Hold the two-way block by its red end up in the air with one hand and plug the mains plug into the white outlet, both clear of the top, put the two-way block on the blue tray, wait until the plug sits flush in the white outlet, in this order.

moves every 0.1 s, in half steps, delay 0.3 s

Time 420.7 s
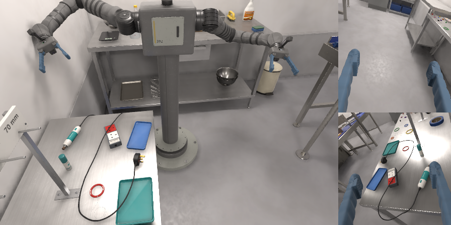C541 R355613474551532420415531458124e356568599 L654640495494530405401488502124e606635622

hold
R504502499 L492502494499502498500e498508494
R509504495502498499500 L480506487501504496500e496522486
R520510490503494497500 L456512467502508491500e499524482
R533516485503490497500 L429518447505514486500e509516479
R548524477505484495500 L406524428507520481500
R561528471507482494500 L389530418509522479500
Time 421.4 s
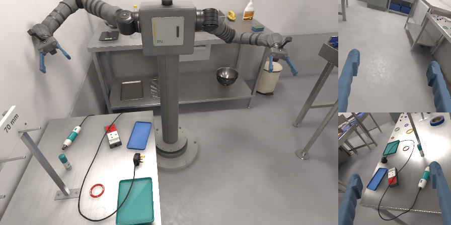C541 R358614473553532422416532456124e355568598 L649641492492531405401491505124e606638620

R570532466509478494500 L381532412508524477500
R573534465509478494500 L376532411506526478500
R576536467511478493500 L375530414506526478500
R576536467511478493500 L373530414508526477500
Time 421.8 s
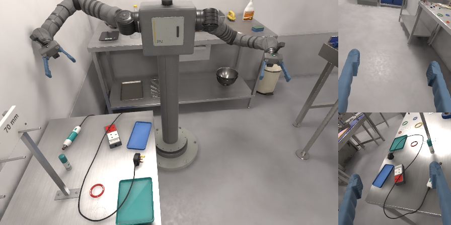C541 R368619468562533429422537449124e351569591 L631646478484537408402503518124e611638616

R576538469511478493500 L372528417508526477500
R576540473512478497500 L372528417508526477500
R577544477514478498500 L370526419508526477500
R576546481517478502500 L368526420508526477500
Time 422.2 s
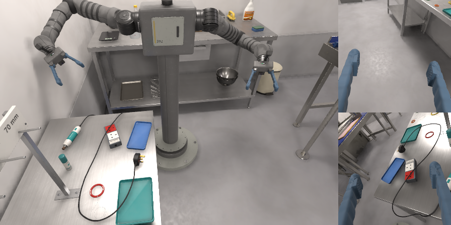C541 R379625463571534439430542442124e347572580 L612651465477543413406514532124e622635604

R572546484517478502500 L374524425508524477500
R565544488518480504500 L384522432506522478500
R560542492516482506500 L392518438507522479500
R554542493517484508500 L400516444507520481500
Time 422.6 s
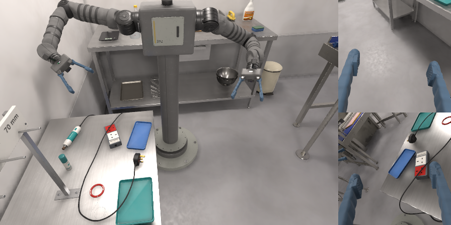C541 R392633460579539452438548437124e344576568 L589656451470550419415524546124e633631583

R552542494515484510500 L405516447507520481500
R550546493516484512500 L402516446505520482500
R554554493519484516500 L389516441507522479500
R556562491520484519500 L375516437507524479500
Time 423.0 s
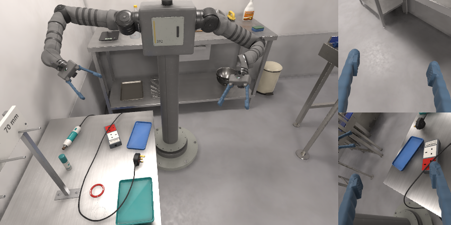C541 R402640458581546465443552436124e342580559 L571659441467557425424532557124e636631560

R556566487521486525500 L364516434508526477500
R551570482521488532500 L360516435508526477500
R545570475518492536500 L358514437508526477500
R537570469515496539500 L359512439508526475500
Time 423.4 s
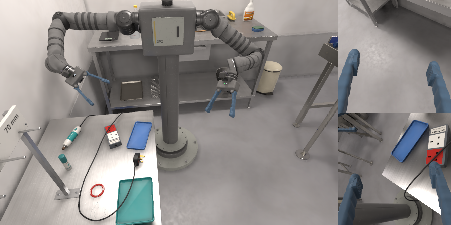C541 R412650457579558479444553437124e342588548 L551662430465564432437538568124e626641536

R528564459510502543500 L359512441508526475500
R521558449506506544500 L356510442508526477500e403454358
R515548440499510544500 L356510444508526477500e408418361
R510538431495514543500 L359508445508526477500e405398366
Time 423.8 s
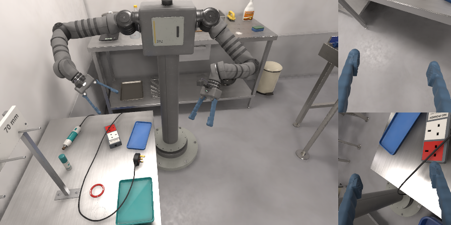C541 R419662452564576489435546440124e344599535 L526665419465572440454542578124e610642510

R508526423488518541500 L359508447506526476500e391396381
R508514417483520538460 L360506449506526478485e371414398
R508504415478522533460 L358506450506526478500e354418413
R508500417477520529460 L358504452508524477460e340426430
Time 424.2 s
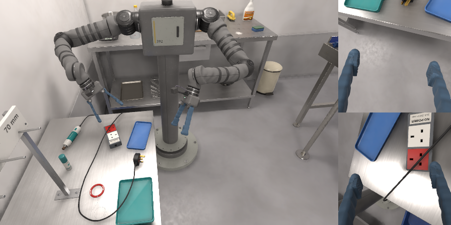C541 R421669441543589484422528444124e349606522 L501667409468580449473544586124e592627487

R507502426478518525500 L359504454508524477460
R508510438482514517461 L370506457507522481460
R507520457489510511500 L392518463505518486474
R507526473 L421528470502512491500
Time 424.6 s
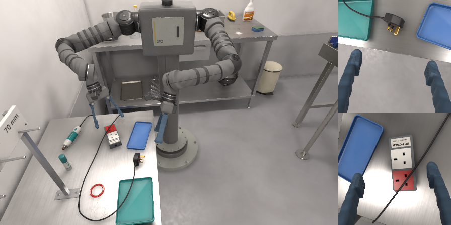C541 R423670425522592467412505453077e355610512 L474668400474587459495541591084e565614473

R505524486e508504490 L454534477
R502518493 L477528485
L492520492
hold
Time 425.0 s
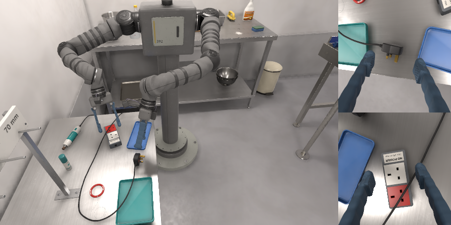C541 R424674421518592464410500456076e358612507 L462672394476590462505540592066e542610472

R500500500
hold
hold
R504510493500500500497
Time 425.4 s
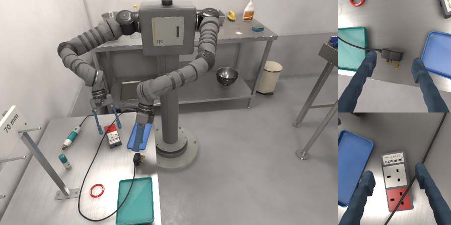C541 R424675420518591464410500456076e358612507 L461673394476589462504540592066e540611473

R508522485
R514544475
R516558467
R516566469
R513564478
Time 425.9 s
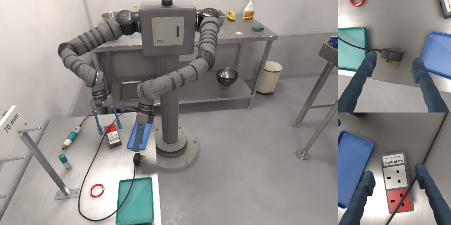C541 R425677419518591464410500456076e360614505 L461674394476589462504540592066e540611473

R497546505 L498510494500498500500
R482526534498500501505 L495522489
R472508555 L490540480500496500500
R469500562500500500508 L487552475500494500500
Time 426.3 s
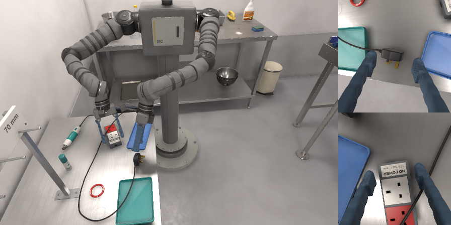C541 R428688414518592464410500456073e364619502 L461674394476589462504540592066e540612473

R469498562 L486558473
R471498560 L485552477
R476498548 L489540482
R483498536 L492528488
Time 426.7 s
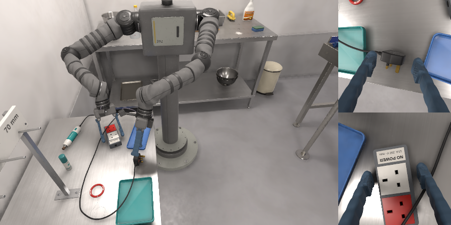C541 R422690424517591463410500456081e357617511 L459682390477590462501539592066e530614476

R491500519 L496518493
hold
hold
R500500500500500500460 L500500500500498500460
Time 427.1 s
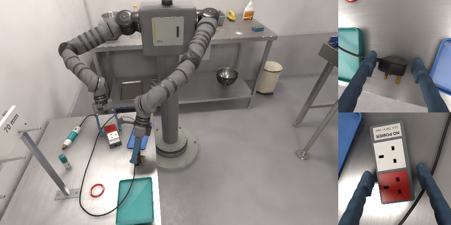C541 R419689431518591463410500456081e354614517 L458687387477589462501539592066e520614479

R500500500500500500460 L500500500500500500460
R500500500500500500460 L500500500500500500460
R500500500500500500460
R500500500500500500460
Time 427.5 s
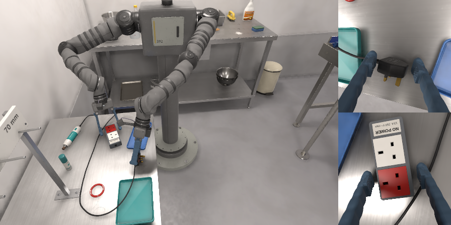C541 R419689431518591464410500456081e353614517 L457688387477589461501540592066e520614479

R500500500500500500490 L500500500500500500460
R500500500500500500490 L500500500500500500490
R500500500500500500490 L500500500500500500490
L500500500500500500490
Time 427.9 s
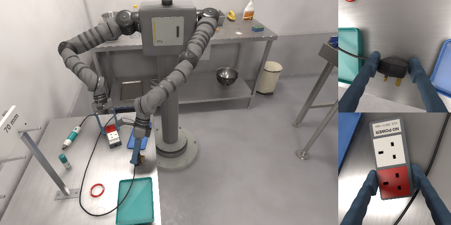C541 R419689431518591464410500456059e353614517 L457688387477589461501540592053e520614479

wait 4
R500494500 L500486500501500502500
R500484500 L500468500502500506500
R500466500 L500434500501498510500
R501448498500496500500 L500406500500498516500
R508434492499488498500 L498384501501498520500
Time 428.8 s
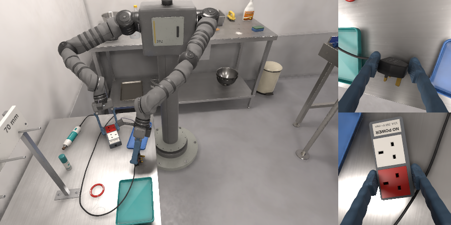C541 R419689431518591464410500456059e353614517 L457687387476589461500540592052e522614478

R517426485499480498500 L498372501502500522500
R526422474497468497500 L496366501502500524500e563466481
R535420468497460497500 L498366501502500524500
R539420462499454496500 L499364502502498529500
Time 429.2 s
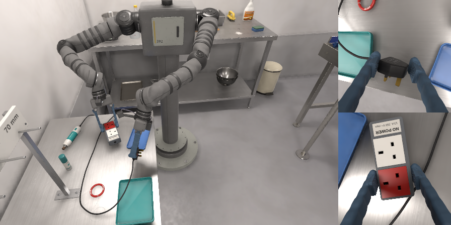C541 R420680431519591464412500453059e353611516 L457671387469587461495540592052e535609473

R539420462499452496500 L502366506501498535500
R539420462499452496500 L506368515502496545500
R539420462497452497500 L510374522503496555500
R539420462497452497500 L514386529503496563500e595562513
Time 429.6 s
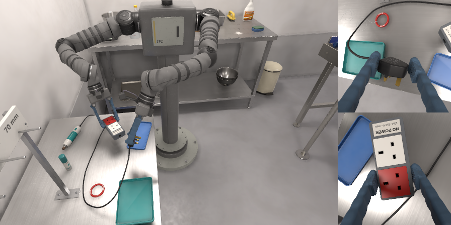C541 R426665424530591470428501430059e355608510 L457645387454580462487537592052e545604471

R539420462497452497500 L518402535502496568500e588588526
R539420462497450497500 L523420537502496570500e577610537
R539420462497450497500 L526432541503496572500
R538420463497452497500 L528442542503496572500
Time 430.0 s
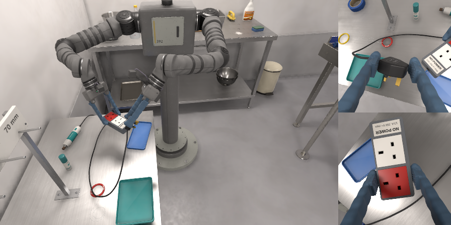C541 R432653419538590478448502415059e361604500 L458627391434564461475530592052e561611472

R538422465497454497500 L528448542503494572500
R535428468497456497500 L528452542503494572500
R531436471497460497500 L524456541503494572500
R524446475497468497500 L504466536501496564500
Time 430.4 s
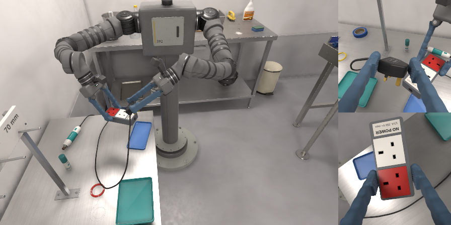C541 R439638411546589491478501402059e370598489 L463614399413529460462513591052e571631481

R519458480498476499500 L481478528500496552500
R513470486499484498500 L457494516501496533500
R510478491500488500500 L445506505501498518500
R507486494500492500500 L448512500
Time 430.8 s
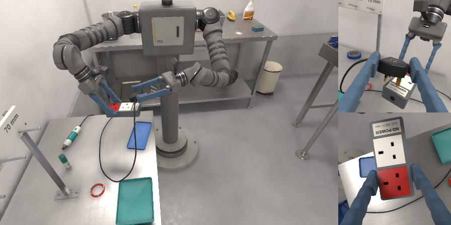C541 R444629407548588499498500400059e379591481 L465607405409499458458498591052e567649492

L460512498e464508504
L477506500
hold
R500500500499500498500
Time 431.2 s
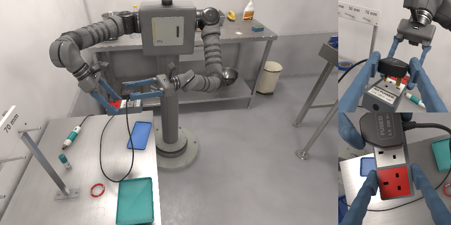C541 R445625406548588503505500400059e382588479 L456608406410489457457493590052e559653494

hold
hold
hold
hold
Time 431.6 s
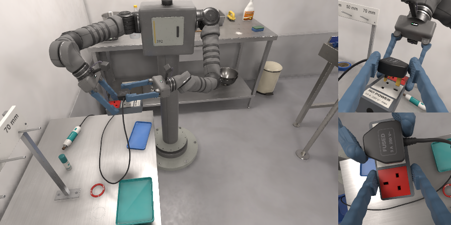C541 R445625406548588502505500400059e382588479 L455609406410489457457493590052e557653495

L500502500496498501500
L500502500495496504500
L500504500493496504500
L498504501495496505500
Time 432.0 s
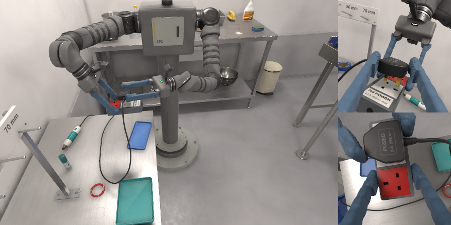C541 R445625406549587502505500400059e382588479 L455609406411489457457494590052e557653495

L500506500
L500506500
L500508500498500501500
L500508500
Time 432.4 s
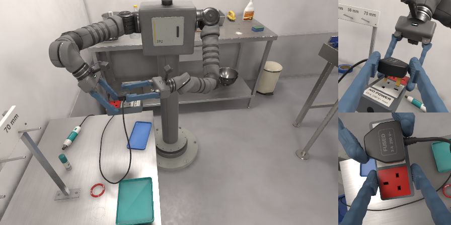C541 R445625406549587502505500400059e382588479 L455609406412486455455495589052e556656497

L500510500
L500510500
L500510500
L500510500
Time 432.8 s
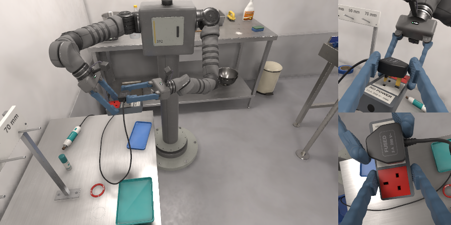C541 R445625406549587502505500400059e382588479 L455611406412485455455496589052e556656497

L500510500
L500510500
L500510500
L502510499
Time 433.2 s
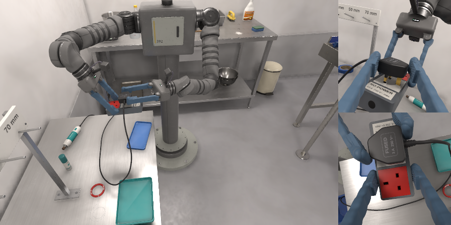C541 R445626406548587502505500400059e382588479 L455612406412485455455496589052e556657498

hold
L500506500
hold
L500504500
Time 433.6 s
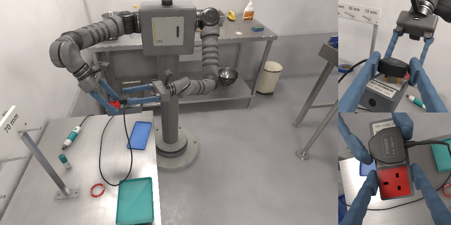C541 R445626406548588502505500400059e382588479 L455614406412485455455496589052e556657498

hold
hold
L500500500
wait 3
L500502500500500500516
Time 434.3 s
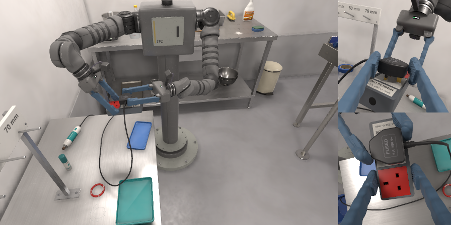C541 R445626406548588502505500400059e382588479 L455614406412485455455496589052e556657498

hold
hold
hold
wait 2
L500498500500500500520
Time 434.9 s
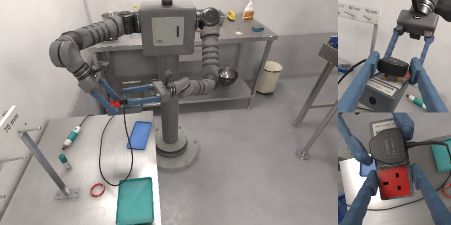C541 R446625406549587502505500400059e382588479 L455614406412485455455496589069e556657499

L509500504
L523500508500500500533
L550500515504500501500
L575496523513502501500
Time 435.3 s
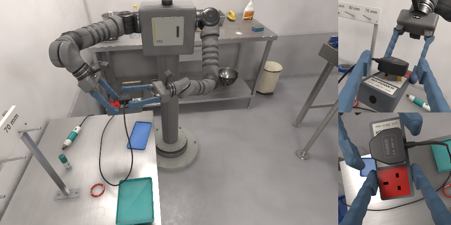C541 R445625406549587502505500400059e382588479 L455614406412485455455496589088e556657499

L572500520535510505500
L550506509560516508500
L523512500580522511500
L509516495591522513500
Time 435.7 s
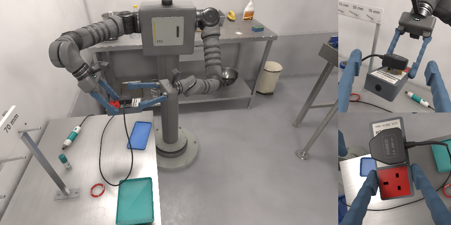C541 R446625406549587502505500400059e382588479 L467614410411489456458484589117e565659501

L507514494592524512500e502460462
L505516495592524512500
L505514495592524512500
L505514495592522512500
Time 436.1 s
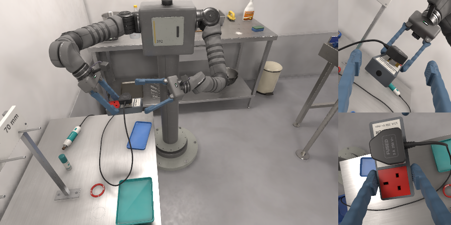C541 R445625406548587502505500400059e382588479 L469616409407501464470443576117e569653496

L505512495592522512500
L503512495591522513500
L482512495575520510500
L455512494556514508490
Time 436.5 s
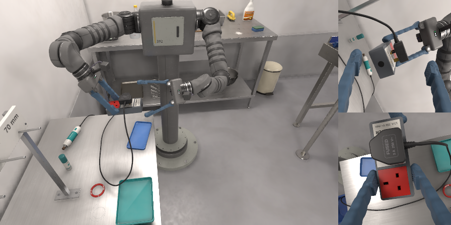C541 R445625406548587502505500400059e382588479 L470619408402509483486406531117e567646489

L432510496532508504500
L426508495515502500486
L437506497504500499500
L452504499500500500469
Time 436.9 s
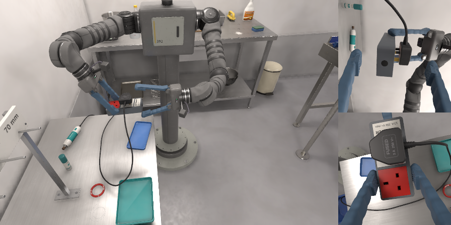C541 R445625406548587502505500400059e382588479 L464621407400508494492400501117e561639484

L472504497
hold
hold
L500502500500500500460
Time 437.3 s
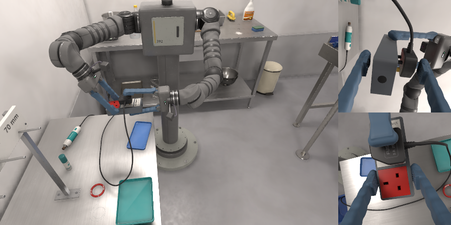C541 R445625406548587502505500400059e382588479 L455621407400508495492400499084e554638483

L500502500500500500460
L500504500500500500460
L501504502500500500460e495506504
L501504502500500500460
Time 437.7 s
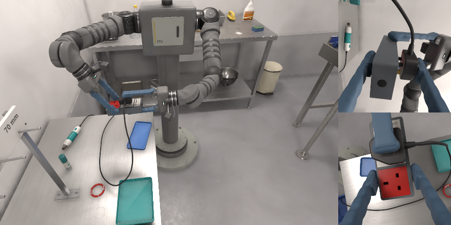C541 R445625406548588502505500400059e382588479 L454622406400508495492400499054e554638483

L500504500500500500460
L500504500500500500460
L500502500500500500460
hold
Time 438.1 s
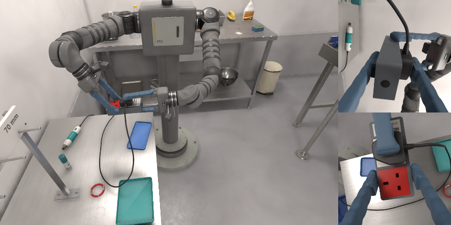C541 R445625406549587503505500400059e382588479 L454623406400508495492400500051e553638483

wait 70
L500502500500500500523
hold
hold
L500500500
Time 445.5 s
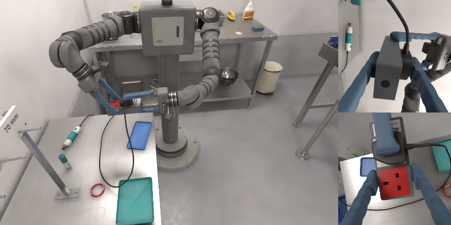C541 R445626406548587503505500400059e382588479 L454623406400508495492400500050e553639483

hold
hold
hold
L511498501
